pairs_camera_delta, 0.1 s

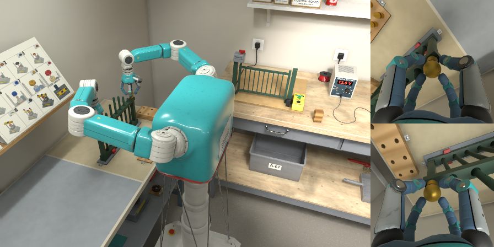R -307 -174 1775, 0 80 59, -99 7 -9, 35, tips 0 -24 123, 24 0 123, 0 24 123, -24 0 123. L -426 12 1524, 1 81 58, -29 56 -78, 36, tips 0 24 123, 25 0 123, 0 -25 123, -25 0 123. Base. Camera 1132, -1 -81 -59

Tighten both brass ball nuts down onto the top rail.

R: position x=-1 y=-1 z=+0 rotation rx=+0.1 ry=-4.1 rz=-2.8 thumb thumb_x=+0 thumb_y=+0 thumb_z=+0 index index_x=+0 index_y=+0 index_z=+0 middle middle_x=+0 middle_y=+0 middle_z=+0 ring ring_x=+0 ring_y=+0 ring_z=+0 | L: position x=+0 y=+0 z=+0 rotation rx=-0.1 ry=-4.0 rz=-3.0 grip=-1 index index_x=+0 index_y=+0 index_z=+0 middle middle_x=+0 middle_y=+0 middle_z=+0 ring ring_x=+0 ring_y=+0 ring_z=+0 | base forward=+0 left=+0 turn_left=+0.0
